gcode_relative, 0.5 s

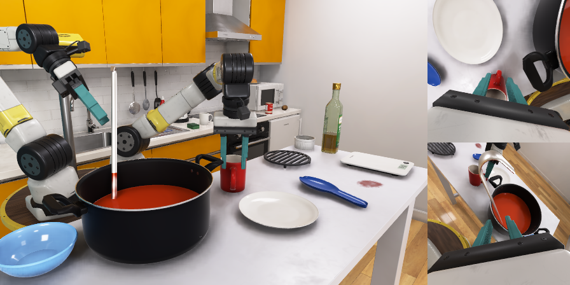R 387 -97 1260, 61 30 -73, 76 -47 44, 36. L 604 171 1125, -10 10 -99, -74 -67 0, 42. Camera 1145 -449 1408, -68 68 -26, 70 71 1

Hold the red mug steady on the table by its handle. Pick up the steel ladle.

T1 G91 G1 X25.1 Y22.9 Z-16.6 A-0.2 B-0.4 C-0.6 S35.8
T2 G91 G1 X-2.2 Y3.6 Z-40.1
